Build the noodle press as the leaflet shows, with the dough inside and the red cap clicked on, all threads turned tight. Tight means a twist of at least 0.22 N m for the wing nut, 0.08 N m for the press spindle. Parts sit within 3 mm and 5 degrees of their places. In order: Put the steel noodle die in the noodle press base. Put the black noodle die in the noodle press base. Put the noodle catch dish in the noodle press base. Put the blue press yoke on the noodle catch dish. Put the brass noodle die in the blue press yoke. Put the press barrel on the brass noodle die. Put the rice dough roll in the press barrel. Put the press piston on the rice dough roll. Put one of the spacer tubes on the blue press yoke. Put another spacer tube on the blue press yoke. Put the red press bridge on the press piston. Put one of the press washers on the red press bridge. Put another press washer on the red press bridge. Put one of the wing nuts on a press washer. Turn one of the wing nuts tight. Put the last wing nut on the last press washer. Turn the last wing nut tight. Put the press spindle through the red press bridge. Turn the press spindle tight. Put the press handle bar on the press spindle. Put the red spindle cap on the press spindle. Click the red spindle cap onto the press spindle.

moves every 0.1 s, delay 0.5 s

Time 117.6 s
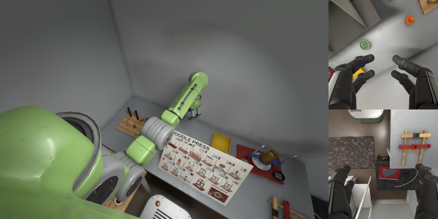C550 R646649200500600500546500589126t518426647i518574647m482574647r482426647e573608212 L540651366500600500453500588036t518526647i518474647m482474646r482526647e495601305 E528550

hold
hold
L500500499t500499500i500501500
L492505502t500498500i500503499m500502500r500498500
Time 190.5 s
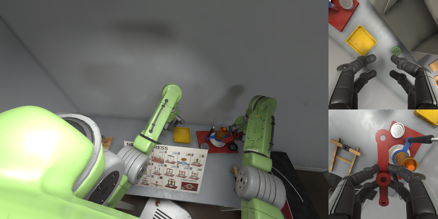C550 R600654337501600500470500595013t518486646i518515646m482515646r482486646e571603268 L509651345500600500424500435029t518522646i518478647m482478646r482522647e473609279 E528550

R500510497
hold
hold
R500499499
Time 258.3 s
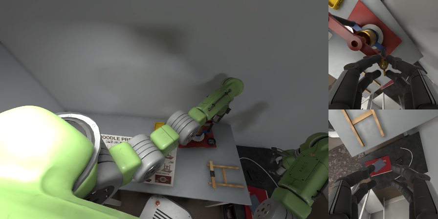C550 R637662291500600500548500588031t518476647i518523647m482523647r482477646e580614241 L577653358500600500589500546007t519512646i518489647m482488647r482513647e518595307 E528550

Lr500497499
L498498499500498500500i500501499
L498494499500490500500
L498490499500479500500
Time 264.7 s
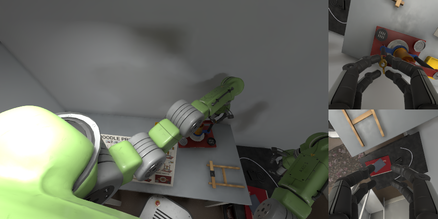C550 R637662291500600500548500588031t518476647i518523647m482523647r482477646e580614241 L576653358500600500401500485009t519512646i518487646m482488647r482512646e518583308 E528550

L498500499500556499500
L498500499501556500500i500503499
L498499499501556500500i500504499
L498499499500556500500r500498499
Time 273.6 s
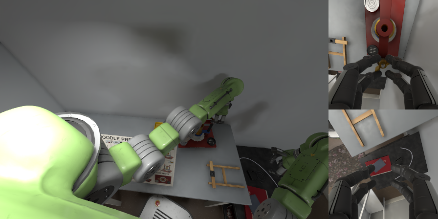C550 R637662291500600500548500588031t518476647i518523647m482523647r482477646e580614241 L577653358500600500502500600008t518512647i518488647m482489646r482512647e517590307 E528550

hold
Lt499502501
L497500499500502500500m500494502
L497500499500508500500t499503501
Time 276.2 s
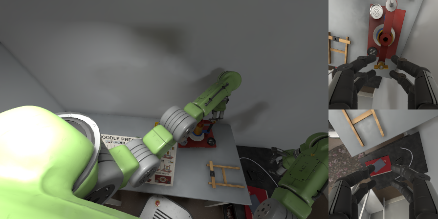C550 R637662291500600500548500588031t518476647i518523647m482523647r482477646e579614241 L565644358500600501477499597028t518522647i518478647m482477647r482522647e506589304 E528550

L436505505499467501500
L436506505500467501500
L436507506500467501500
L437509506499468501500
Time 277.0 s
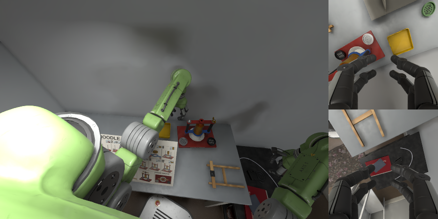C550 R637662291500600500548500588031t518476647i518523647m482523647r482477646e580614241 L513645362500600501408500538028t518522647i518478647m482478647r482522647e478597292 E528550

L484502501500492501500
hold
hold
L500499499
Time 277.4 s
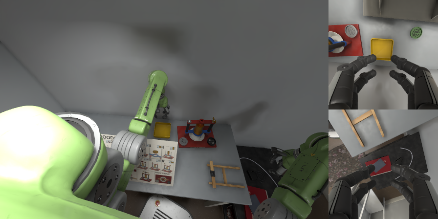C550 R637662291500600500548500588031t518476647i518523647m482523647r482477646e581614241 L490649364501600500400501496028t518522647i518478647m482478647r482522647e470601290 E528550

hold
hold
L500499499
hold
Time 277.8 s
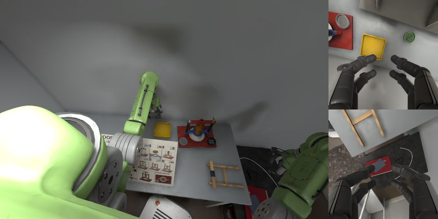C550 R637662291500600500548500588031t518476647i518523647m482523647r482477646e581614241 L484650365500600500401500486028t518522647i518478647m482478647r482522647e469601290 E528550

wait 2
B498504500
B492515500
B485529500
B479540500
B477544500
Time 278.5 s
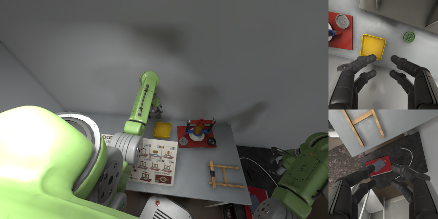C550 R637662291500600500548500588031t518476647i518523647m482523647r482477646e580614241 L484650365500600500401500486028t518522647i518478647m482478647r482522647e469601290 E528550

B479540500
B485529500
B493513500
hold
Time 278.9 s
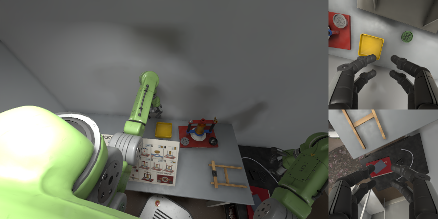C550 R635663291499600500548500588031t518476647i518523647m482523647r482477646e573614241 L482649365499600500401499486028t518522647i518478647m482478647r482522647e462601290 E528550

hold
hold
hold
hold
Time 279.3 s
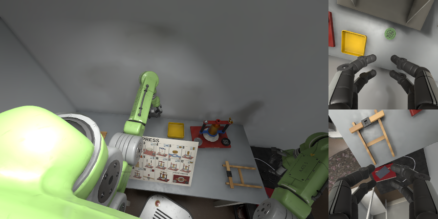C550 R640660291501600500548500588031t518476647i518523647m482523647r482477646e586614241 L487650365501600500401501486028t518522647i518478647m482478647r482522647e475601290 E528550

hold
hold
hold
hold
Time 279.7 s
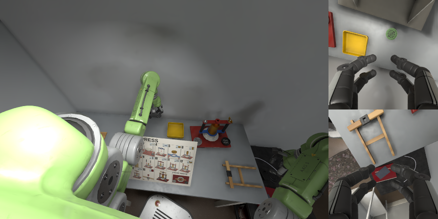C550 R636663291499600500548501588031t518476647i518523647m482523647r482477646e577614241 L483650365499600500401499486028t518522647i518478647m482478647r482522647e466601290 E528550

hold
L490501498500495500500
L476503497500490500500
L461506496500484500500
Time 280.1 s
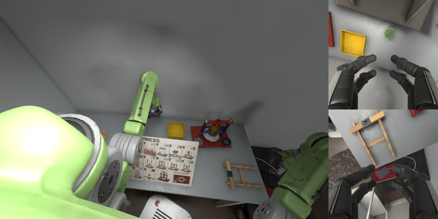C550 R638661291500600500548500588031t518476647i518523647m482523647r482477646e582614241 L485650365500600500401500486028t518522647i518478647m482478647r482522647e471601290 E528550

L452507496500479500500
L446509496500475500500
L443509496500473500500
L440509495500472500500
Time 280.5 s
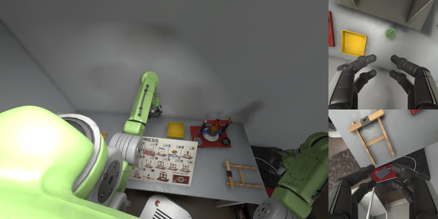C550 R637662291500600500548500588031t518476647i518523647m482523647r482477646e580614241 L481650364500600500402500482028t518522647i518478647m482478647r482522647e467602289 E528550

L439507495500473501500
L439506495500473501500
L439505494500472501500
L439504494500472501500
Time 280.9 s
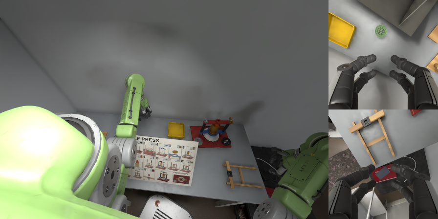C550 R637662291500600500548500588031t518476647i518523647m482523647r482477646e581614241 L462654363501600500412500452028t518522647i518478647m482478647r482522647e462604287 E528550

L439503495501472501500
L439505495501472501500
L440507495500472501500
L441512497500471501500
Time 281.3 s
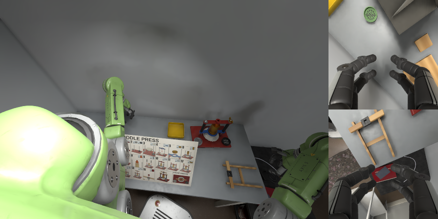C550 R637662291500600500548500588031t518476647i518523647m482523647r482477646e581614241 L437657362501600499438500422028t518522647i518478647m482478647r482522647e455604288 E528550

L442517498500471501500
L445524500500472501500
L447529501500472501500
L449533502501472502500
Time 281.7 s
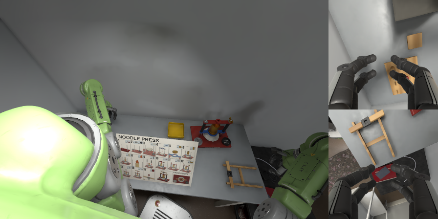C550 R637662291500600500548500588031t518476647i518523647m482523647r482477646e581614241 L412659359501600500474500403028t518522647i518478647m482478647r482522647e446603292 E528550

L453535503501474502500
L466536502501481502500
L479536501501488502500
L492531500
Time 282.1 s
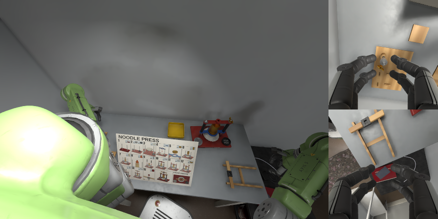C550 R637662291500600500548500588031t518476647i518523647m482523647r482477646e581614241 L388668359502600499516499401028t518522647i518478647m482478647r482522647e433603300 E528550

L498522501501499501500
L501511501
hold
hold
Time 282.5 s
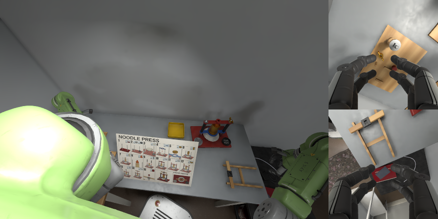C550 R638662291500600500548500588031t518476647i518523647m482523647r482477646e581614241 L371683360501600499547499412028t518522647i518478647m482478647r482522647e422603306 E528550

hold
L501507499
L502514498
L502519498500501501500
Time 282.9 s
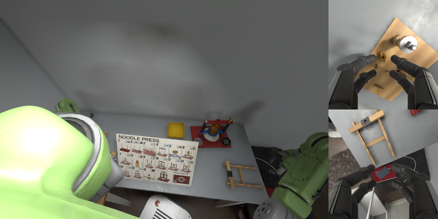C550 R638662291500600500548500588031t518476647i518523647m482523647r482477646e581614241 L369691360501600500549499413028t518522647i518478647m482478647r482522647e420605307 E528550

L501518499
L501516499
L500511498501500500500
hold
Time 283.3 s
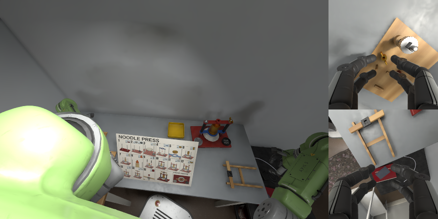C550 R638662291500600500548500588031t518476647i518523647m482523647r482477646e581614241 L370693360500600500549500413028t518522647i518478647m482478647r482522647e420606307 E528550

L500500499
hold
L501499499
Lt500496500i500503500m500504500r500497500
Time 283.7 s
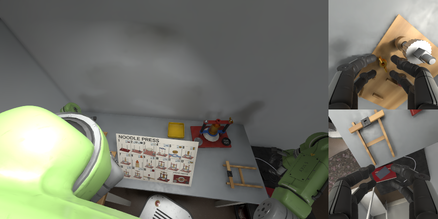C550 R638662291500600500548500588031t518476647i518523647m482523647r482477646e581614241 L370701360500600500548500412028t518522647i518478647m482478647r482522647e419608308 E528550

Lt500494500i500505500m500506500r500495500
Lt500494500i500505500r500495500
Lt500494500i500505500m500506500r500495500
Lt500494500i500505500m500506500r500495500e501507500
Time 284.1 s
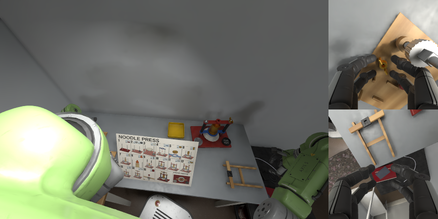C550 R638662291500600500548500588031t518476647i518523647m482523647r482477646e581614241 L370702360500600500548500412028t518522647i518478647m482478647r482522647e419608308 E528550

Lt500494500i500505500m500506500r500495500
Lt500494500i500505500m500506500r500495500
Lt500494500i500505500m500506500r500495500
Lt500494500i500505500m500506500r500495500
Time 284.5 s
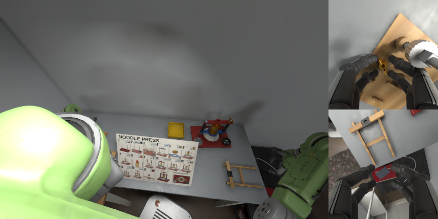C550 R638662291500600500548500588031t518476647i518523647m482523647r482477646e581614241 L370702360500600500548500412017t518515647i518483647m482483647r482517647e419608308 E528550

Li500506500m500506500r500494500
Lt500498499i500502499m500503499r500498499
Lt500492495i500512494m500512494r500489494
Lt501485492i500521489m500521488r500480489
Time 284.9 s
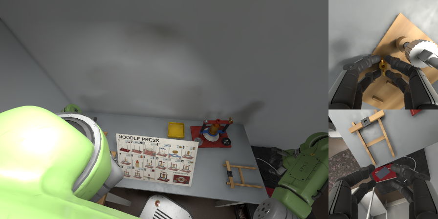C550 R638662291500600500548500588031t518476647i518523647m482523647r482477646e581614241 L370702360500600500548500412002t518507647i518489647m482491647r482511647e419609308 E528550

Lt501481489i500526485m500526484r500474485
Lt500482490
Lt499484491i500524487r500474486
Lr500475486
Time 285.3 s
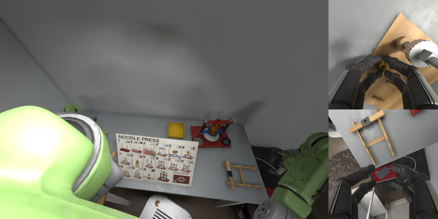C550 R638662291500600500548500588031t518476647i518523647m482523647r482477646e581614241 L370702360500600500548500412000t518506647i518490647m482493647r482509647e419609308 E528550

Li500523487
hold
L501499499500501500500
L502499499500506500500
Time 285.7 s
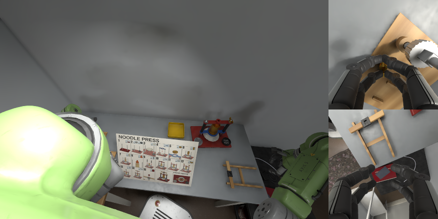C550 R638662291500600500548500588031t518476647i518523647m482523647r482477646e581614241 L370702360500600500548500412000t519502645i518494645m482495646r482509646e419609308 E528550

L503498500500511500500
L503498500500514500500
L503499500500514500500
L503499499500509500500
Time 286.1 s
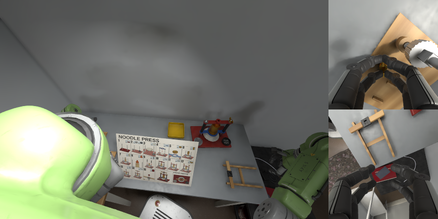C550 R638662291500600500548500588031t518476647i518523647m482523647r482477646e581614241 L370702360500600500548500412000t519502645i518494645m482495646r482509646e419609308 E528550

hold
hold
hold
hold
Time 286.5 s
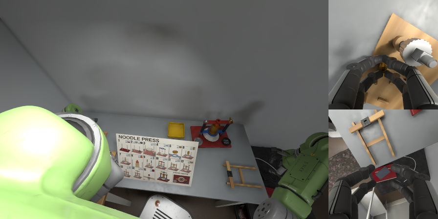C550 R638662291500600500548500588031t518476647i518523647m482523647r482477646e581614241 L371702361500600500532500405000t519502645i518494645m482495646r482509646e420609308 E528550

hold
L500499498
hold
hold
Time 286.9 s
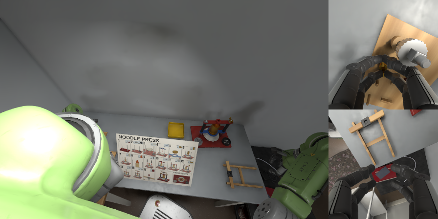C550 R638662291500600500548500588031t518476647i518523647m482523647r482477646e581614241 L371702361500600500529500404000t519502645i518494645m482495646r482509646e420610308 E528550

hold
Lt499487493i500520489m500522487r500477488
Lt499497497i500510495m500510494r500488494
Lt499508500i500497500m500496499r500501499
Lt499512501i500492501m500491500r500506500
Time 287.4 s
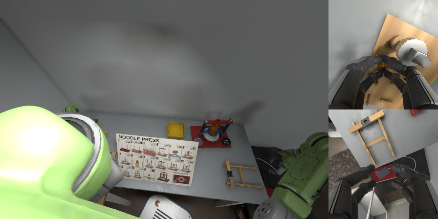C550 R638662291500600500548500588031t518476647i518523647m482523647r482477646e581614241 L371702360500600500529500404000t519502645i518494645m482495646r482509646e420610308 E528550

Lt499511502i500490502m500491501r500507501
Li500493501
Lt500502501i500497501m500498501r500502501
hold
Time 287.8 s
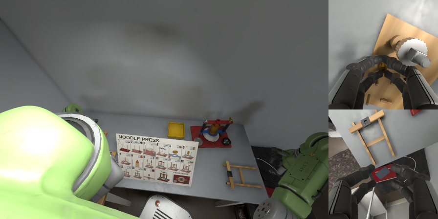C550 R638662291500600500548500588031t518476647i518523647m482523647r482477646e581614241 L371702360500600500529500404000t519504645i518494645m482494646r482509646e420610308 E528550

L499499498500498500500t500499500m500501500
L496498497500495500500
L495498497500495500500i500501500
hold
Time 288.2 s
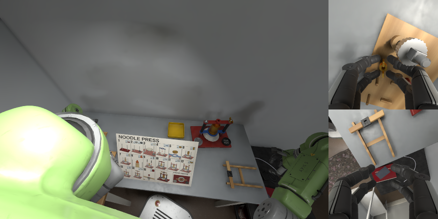C550 R638662291500600500548500588031t518476647i518523647m482523647r482477646e581614241 L371702360500600500529500404014t518515647i518485646m482485647r482515647e420610308 E528550

Le502504498
hold
hold
hold
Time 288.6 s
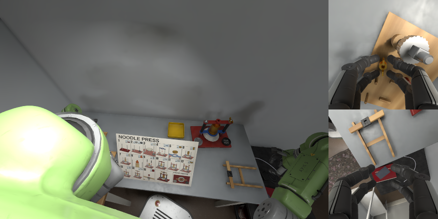C550 R638662291500600500548500588031t518476647i518523647m482523647r482477646e581614241 L370702360500600500534500406014t518515647i518485647m482485647r482515647e419609308 E528550

L500500498500501500500t500494500i500506500m500506500r500494500
L500500498500503500500
Lt500494500i500506500m500506500r500494500
L500499499t500494500i500506500m500506500r500494500
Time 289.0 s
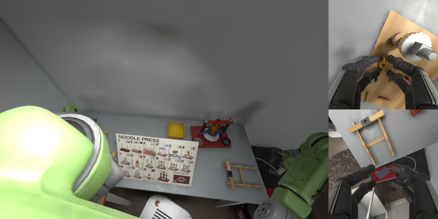C550 R638662291500600500548500588031t518476647i518523647m482523647r482477646e581614241 L370701360500600500534500406013t518515647i518486647m482485647r482515647e419609308 E528550

Lt500498499i500502499m500502499r500498499
Lt500492496i500512495m500511495r500489495
Lt500486492i500521488m500520489r500480489
L500498499t500482490i500527484m500526485r500474485
L500494499i500526485m500525486r500475486
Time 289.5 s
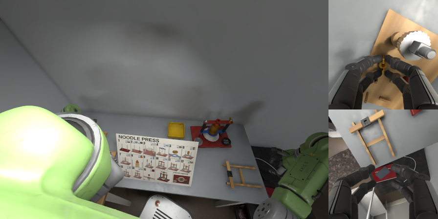C550 R638662291500600500548500588031t518476647i518523647m482523647r482477646e581614241 L369702360500600500532500405002t518509647i518491647m482491647r482509647e419609308 E528550

L501488499r500476486
L502479498
L503469498
L508457498
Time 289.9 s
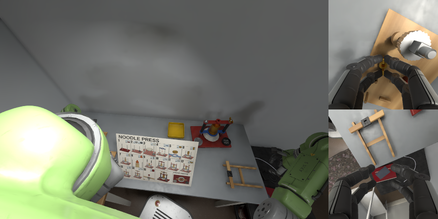C550 R638662291500600500548500588031t518476647i518523647m482523647r482477646e581614241 L369702360500600500532500405000t518507646i518493646m482493646r482507646e419609308 E528550

L515449498
L525448497
L535451496500499499500e526495486
L546458495
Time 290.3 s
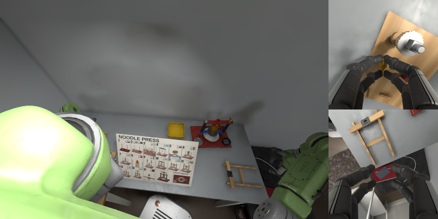C550 R638662291500600500548500588031t518476647i518523647m482523647r482477646e581614241 L370696360500600500532500405000t518507646i518493646m482493646r482507646e421609306 E528550

L552467494
L557476494
L559481494499499499500
L560484494e530504482
